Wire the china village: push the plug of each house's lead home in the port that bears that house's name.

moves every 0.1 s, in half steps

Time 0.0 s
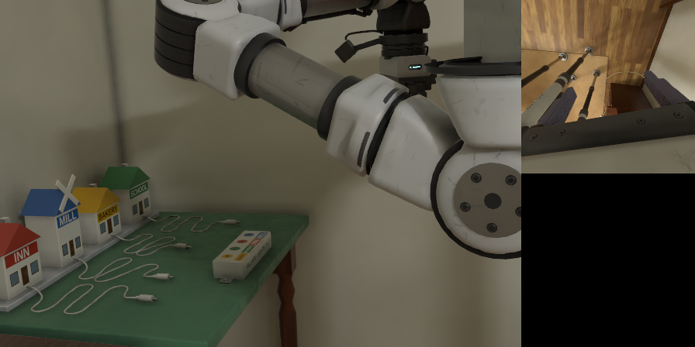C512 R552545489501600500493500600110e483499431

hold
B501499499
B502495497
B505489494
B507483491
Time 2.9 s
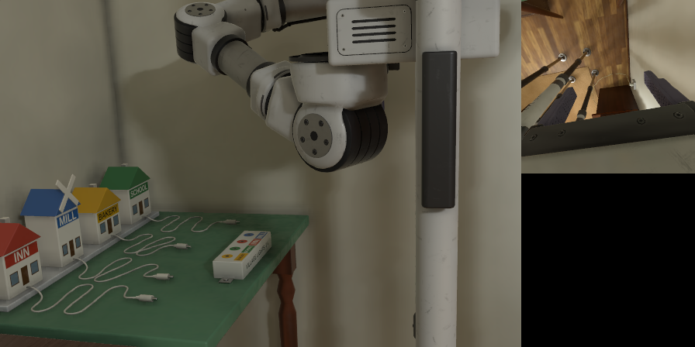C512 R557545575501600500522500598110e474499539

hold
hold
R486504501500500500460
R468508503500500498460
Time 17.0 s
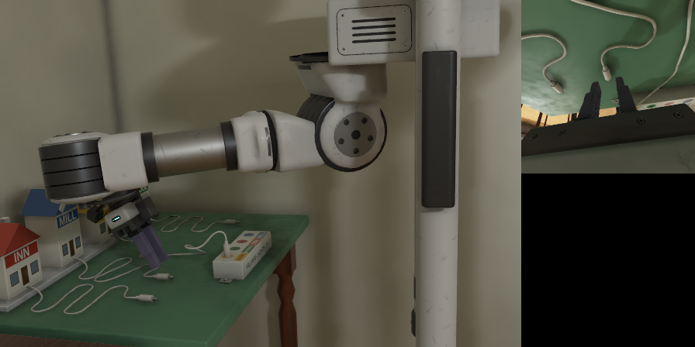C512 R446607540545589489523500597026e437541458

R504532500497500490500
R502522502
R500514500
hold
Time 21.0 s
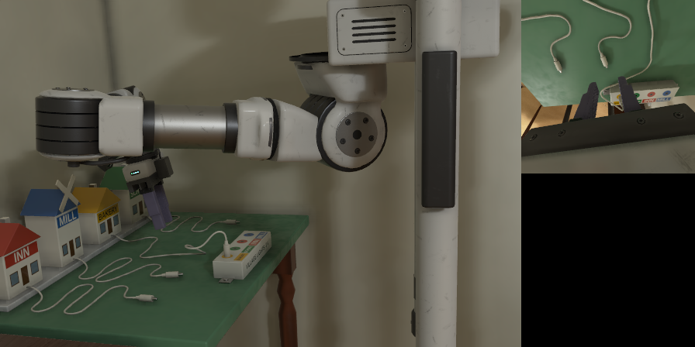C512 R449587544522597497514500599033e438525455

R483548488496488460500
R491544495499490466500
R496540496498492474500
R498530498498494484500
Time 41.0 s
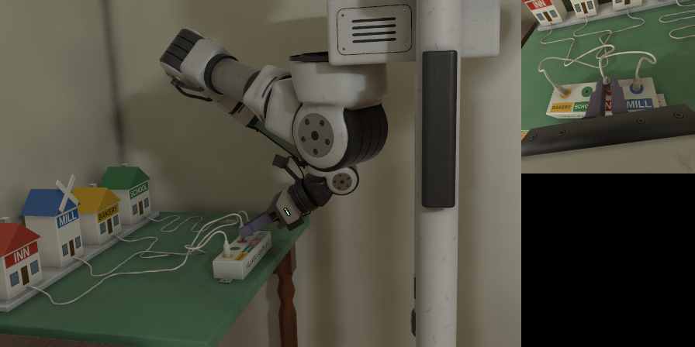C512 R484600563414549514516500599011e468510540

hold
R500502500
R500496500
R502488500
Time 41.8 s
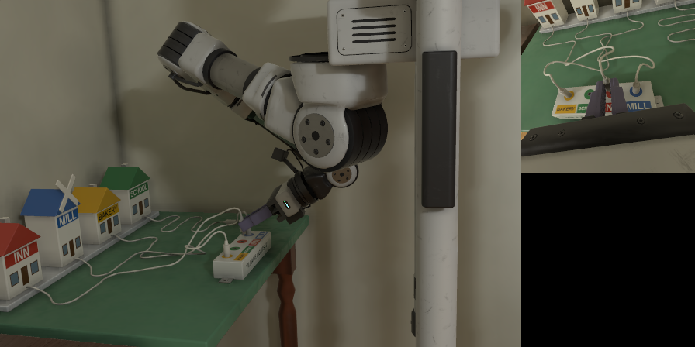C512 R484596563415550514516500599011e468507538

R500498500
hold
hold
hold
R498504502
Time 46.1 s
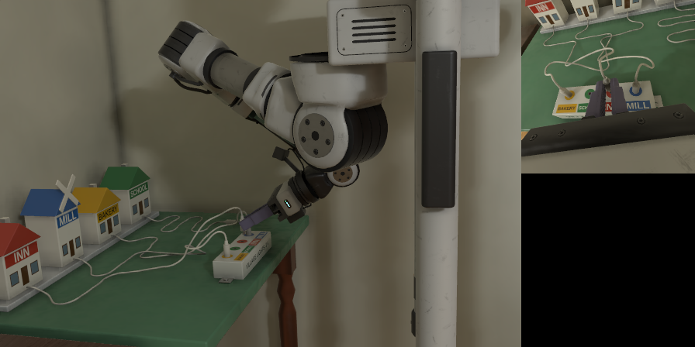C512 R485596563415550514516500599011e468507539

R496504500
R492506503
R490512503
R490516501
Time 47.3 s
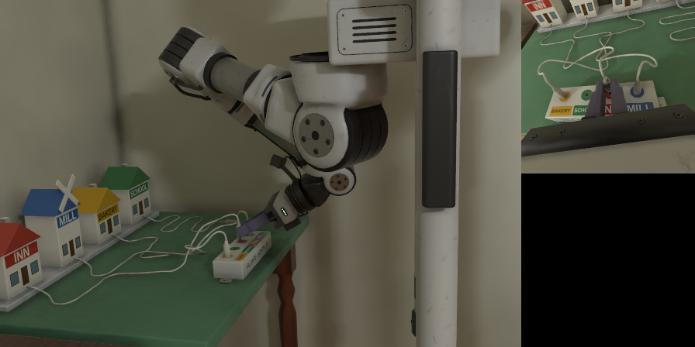C512 R482600564414549514516500599011e468510539

R500498500
R502492500
R504486500
R506486499
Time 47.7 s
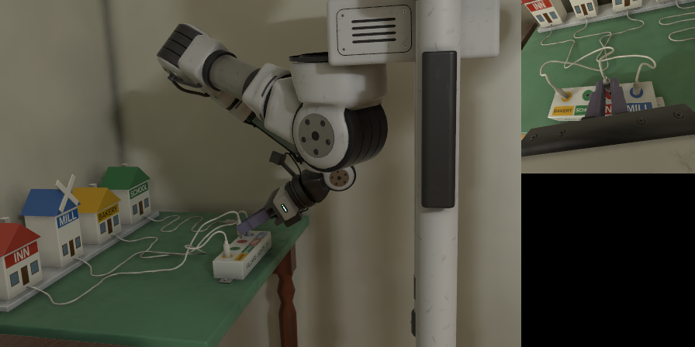C512 R483598564415551514516500599011e467508538

R504492500
hold
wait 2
R502506498
R502512498
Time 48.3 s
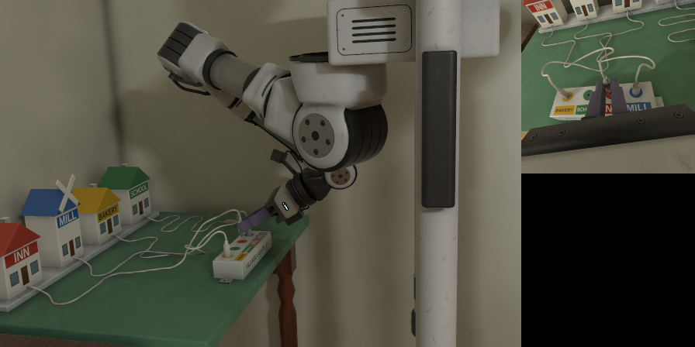C512 R484598564415550514516500599011e468508539

R500514500
R500514500
R500512500
R500508500
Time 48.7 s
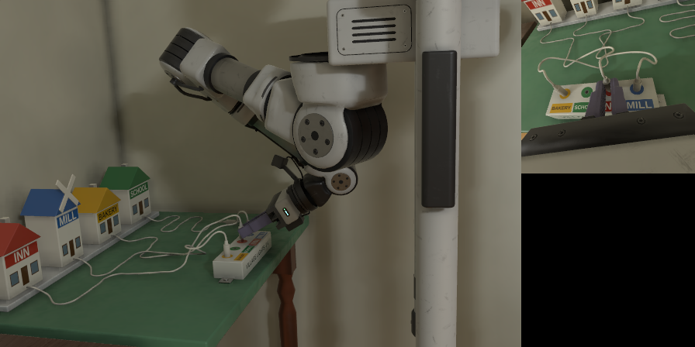C512 R484600563414550514516500599011e468510540

hold
hold
R500510500500500496500
R500516500
R500518500
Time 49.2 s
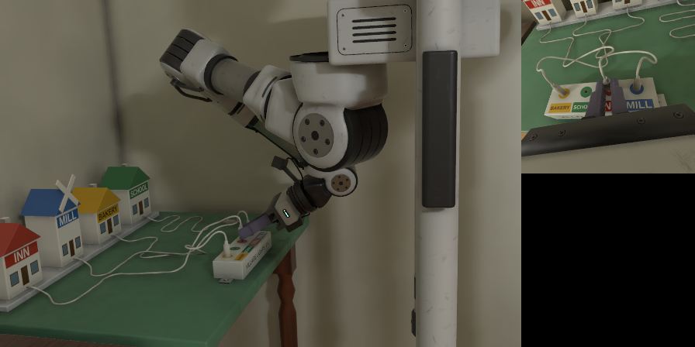C512 R483601564414550514516500599011e468511540

R500520500497500494500
R500522500
R500522498499500492500
hold
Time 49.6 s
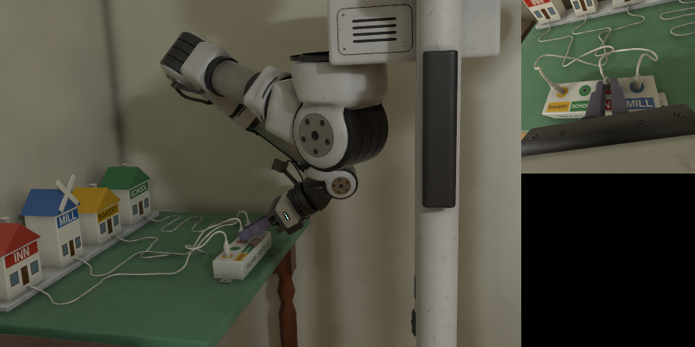C512 R483602564415550514516500599011e468512541

hold
R500508500498500496500
R500504500
R500500500500500498500
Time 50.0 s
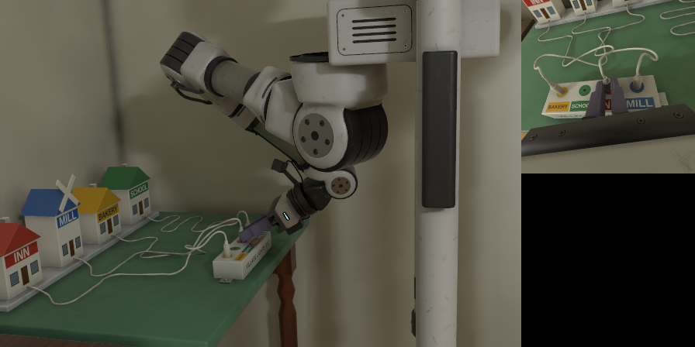C512 R483602564415551514516500599011e468512540

R502498498500500500500
R502496498
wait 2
R500500500500500500500
hold
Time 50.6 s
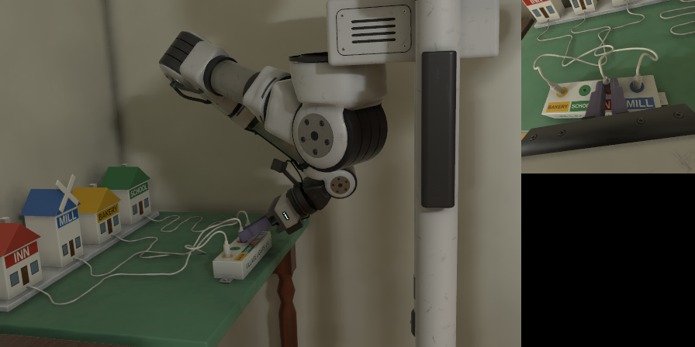C512 R483602564415551514516500599011e468511540

hold
hold
R500500500500500500515
hold
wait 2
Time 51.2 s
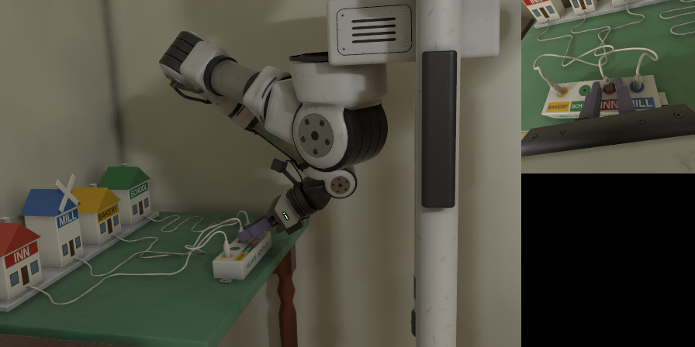C512 R483602564415551514516500599026e468511540

hold
hold
R504494500
R516484496
R524468502500500496500
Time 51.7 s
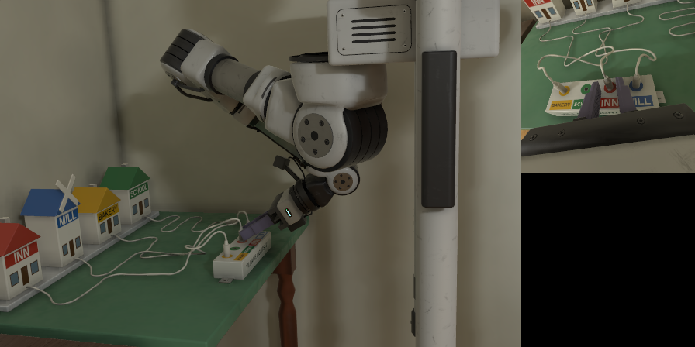C512 R486600563415551514516500599026e468511540

R524446516496500484500
R515434535493500473500
R500438558490502461500e450454420
R485452578489504451500e431496412
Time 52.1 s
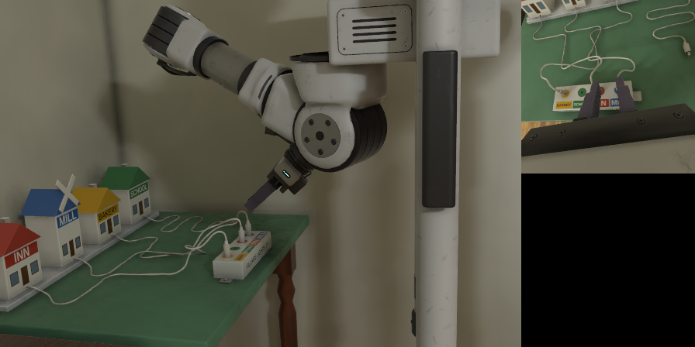C512 R488587573429570511517502598026e463500530

R476466585491504447500e435522424
R472478585491504447500e445546445
R472490585489504447500e459554468
R472500585489504447500e473560489
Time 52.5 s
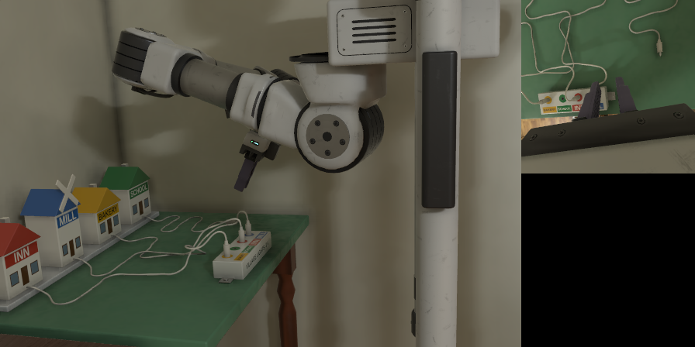C512 R483583591462592505521503598026e451508518

R474506583491504447500
R474512583491504447500
R474518583491504447500
R474526583489504449500
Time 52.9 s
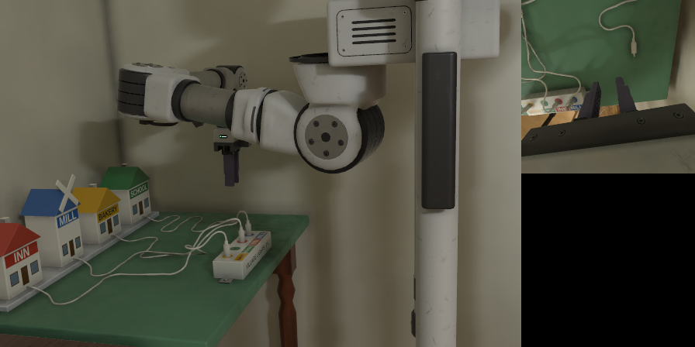C512 R477585609501600498524502597026e450522522

R474536581491504451500
R479544572492504455500
R483552558492504463500
R490554541495502472500
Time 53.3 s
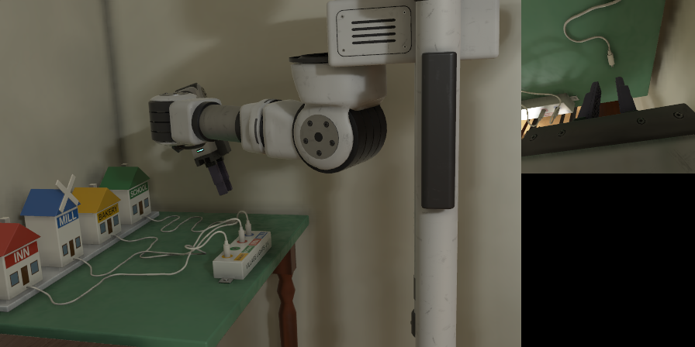C512 R473594623531595491527500596026e459536536

R494546521496502484500
R497532508499502494500
R500514502500500498500
R500504500
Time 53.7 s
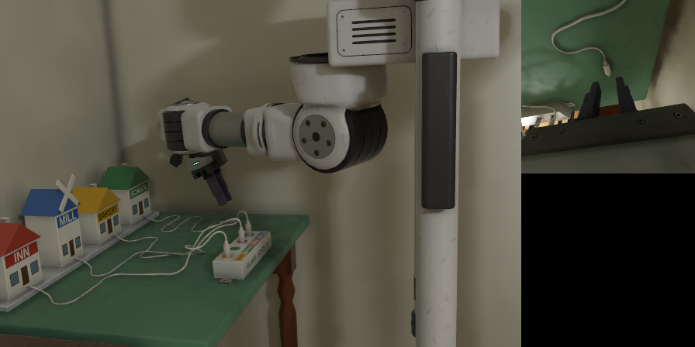C512 R472600625536593490527500596026e464541541

hold
hold
R504510500498500496500
R508524497497502492500
R512536497497504486500
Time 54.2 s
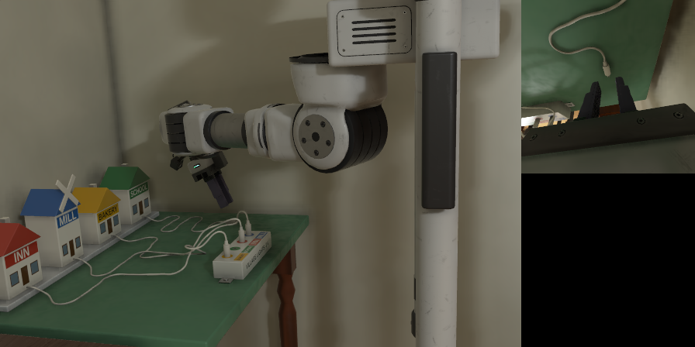C512 R473602625539591489527500596026e466543542

R512540497496504482500
R508538499497502486500
R506534499497502492500
R502524500
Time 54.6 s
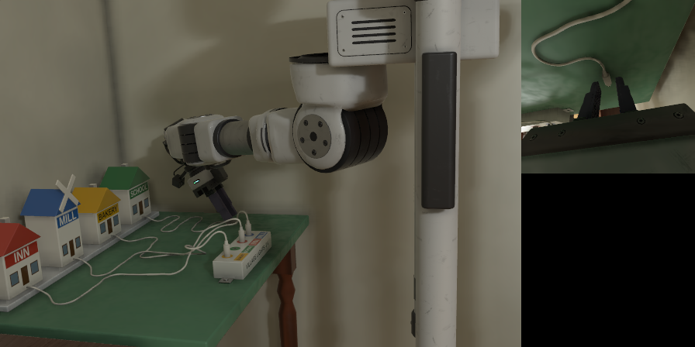C512 R475610624547587485530500596026e471548546

R500516500500500498500
hold
R500502500
hold
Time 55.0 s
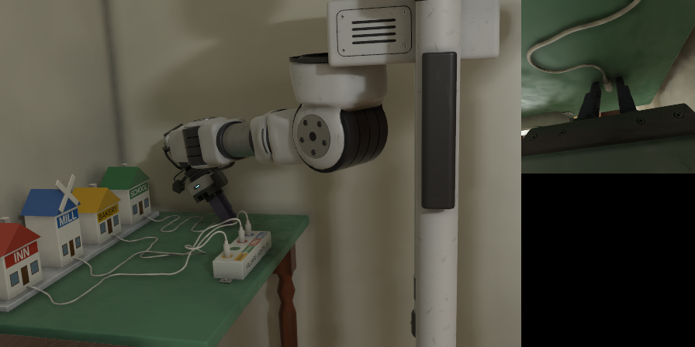C512 R475612624548586485530500596026e472549547

hold
R500502500
R500504500
R500506500
R500500500
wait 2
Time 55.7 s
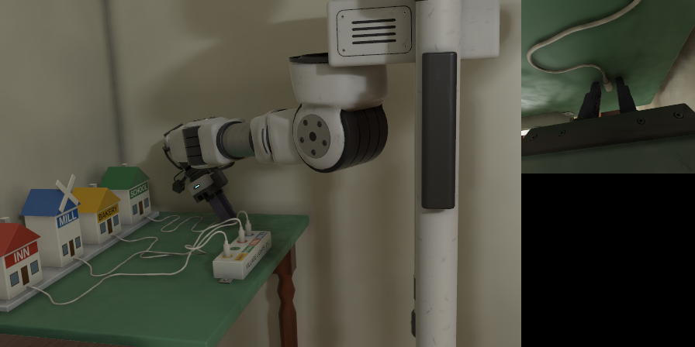C512 R475612624548586485530500596026e472549547

hold
hold
hold
R500500500500500500475
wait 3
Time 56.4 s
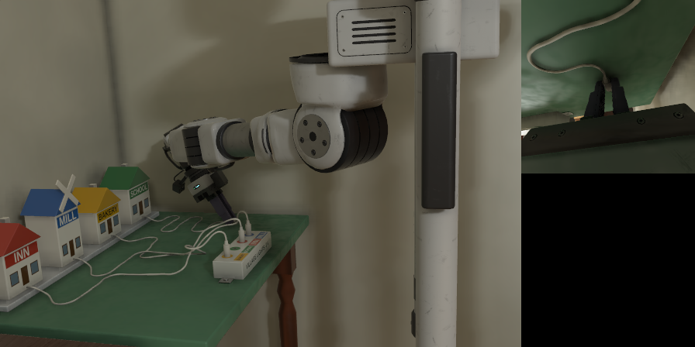C512 R475612624548586485530500596011e472549547

hold
hold
R500494500
R500480498500500502500
R499460494501500510500
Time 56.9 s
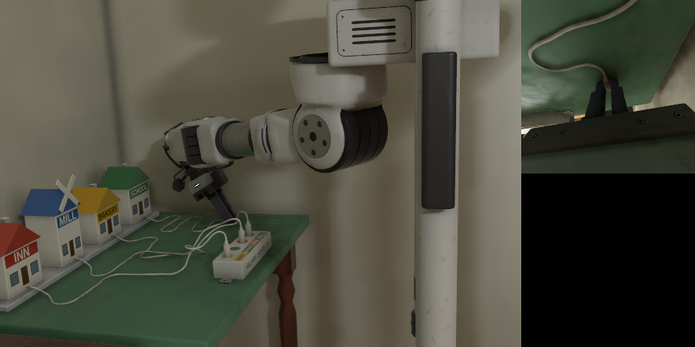C512 R475612624548587485530500596011e471548546

R498442484504498520500
R501430472507498527500
R502426458507498535500
R503428443508498539500
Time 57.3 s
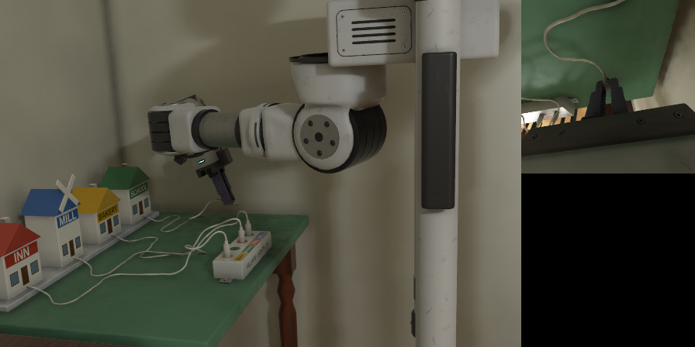C512 R475599620533594489528501596011e457538534

R506436431508496545500
R507446421511496547500
R508456417511498549500
R508466415509498549500
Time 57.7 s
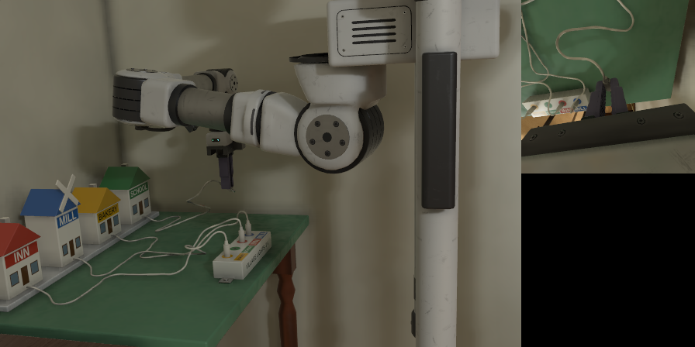C512 R476585603496600499525502597011e447521518

R510474417509496551500
R510478415509496551500
R510486413509496551500e510442479
R510492413511496551500e503476490
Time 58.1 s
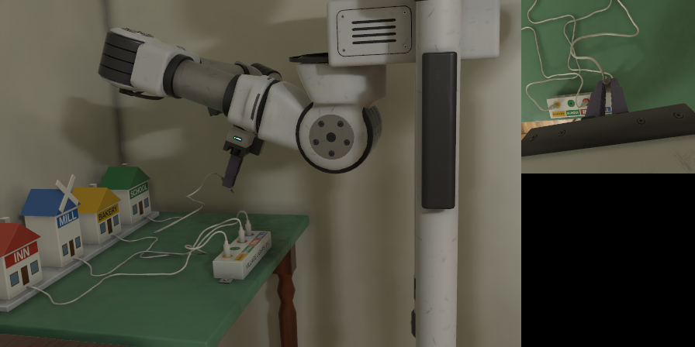C512 R477580584459591507521502598011e448507510

R510500411511496551500e507488505
R511508409509496549500e516484523
R512520411509496549500e533474547
R512530414508496545500e540490566
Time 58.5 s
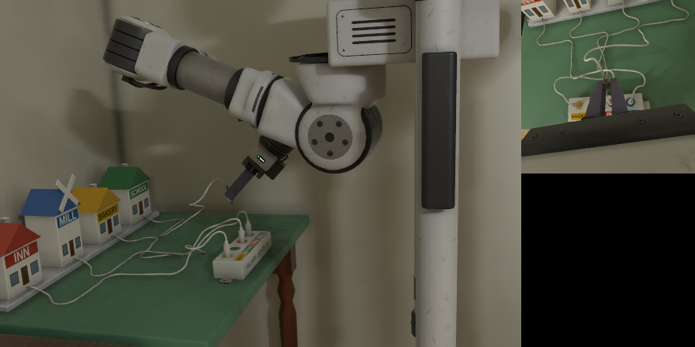C512 R479582565429569512518501598011e451503514

R510540431508498537500
R507546451505498530500e533530575
R506540473504498518500e534522561
R503530488501498508500e528510540
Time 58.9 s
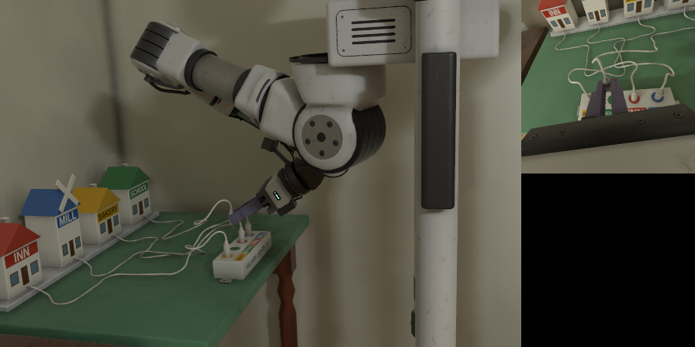C512 R480590553415551515517500599011e459507528

R502518496500498502500
hold
R500500500500500500500
hold
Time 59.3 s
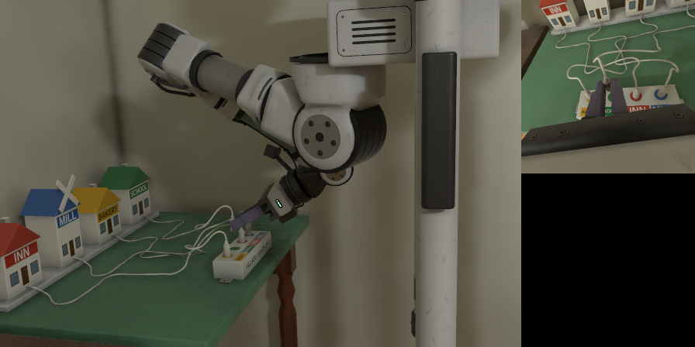C512 R480593553415550514516500599011e460507531

R500500500
hold
R500506500
R500512502
R500520502
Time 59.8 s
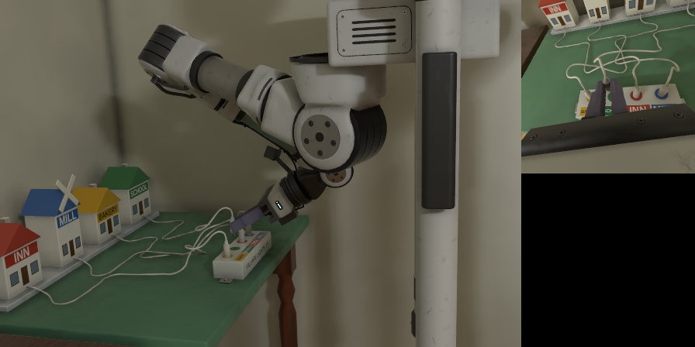C512 R480594553415550514516500599011e460508531

R500524500
R500524500
R500522500
R502518500e507508511
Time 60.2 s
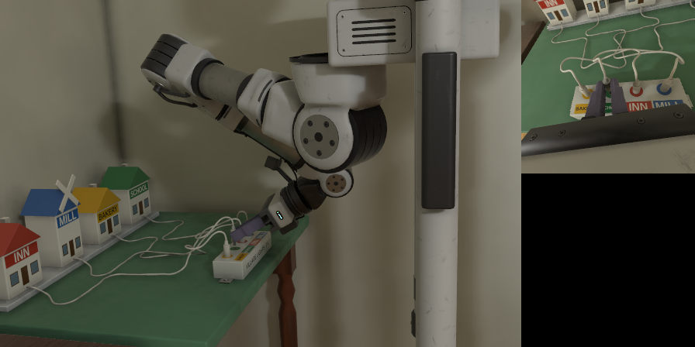C512 R480599553415550514516500599011e461512534

R500514500e513496513
R500510502e515490513
Re513488509
R500506500
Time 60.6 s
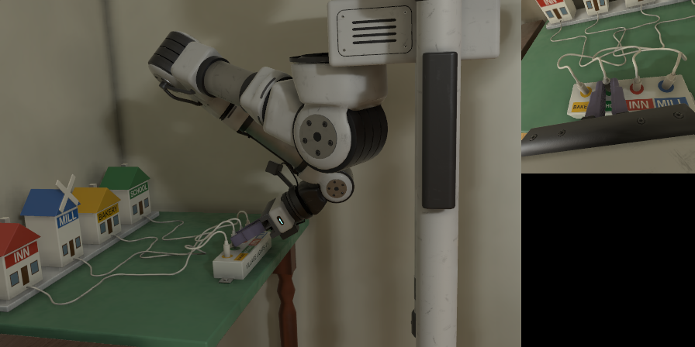C512 R480601553414549514516500599011e464511536

hold
hold
R500510500500500496500
R500514500
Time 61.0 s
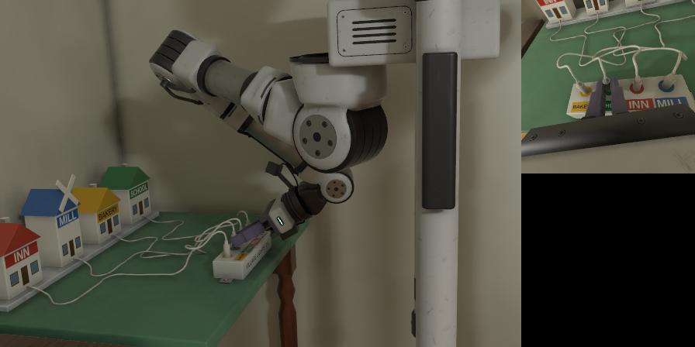C512 R480601553414550514516500599011e464511536

R500516500
R500520500497500494500
R500520500
R500516500
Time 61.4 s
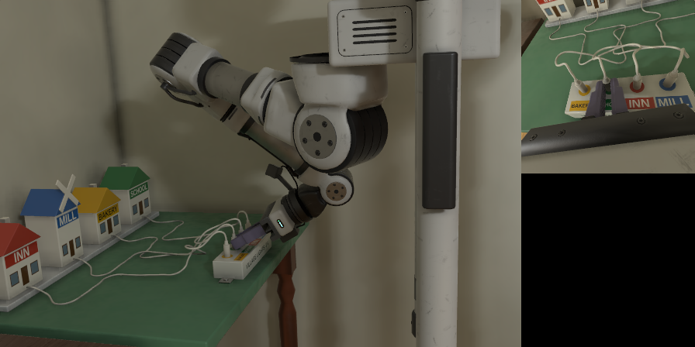C512 R480602553414550513516500599011e464512537

hold
hold
R500508500
R500504500500500496500
R500500500
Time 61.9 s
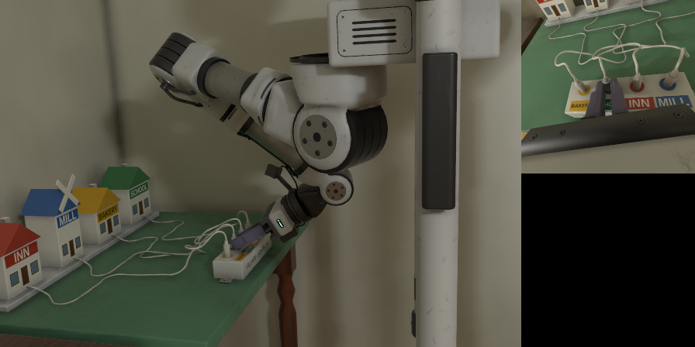C512 R480602553415550513516501599011e464512537

R500498500502500500500
R500496500
hold
hold
